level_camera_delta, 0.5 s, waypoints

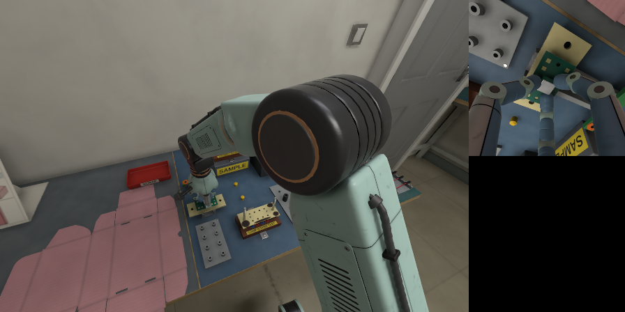R -99 555 392, -1 100 2, -33 -2 94, 18, tips 0 -16 146, 16 9 146, -14 8 147. Base. Camera 611, 0 66 75, 100 0 0

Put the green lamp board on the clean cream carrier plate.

R500510500500500500485t500504498i494497498m506496497 B500500500
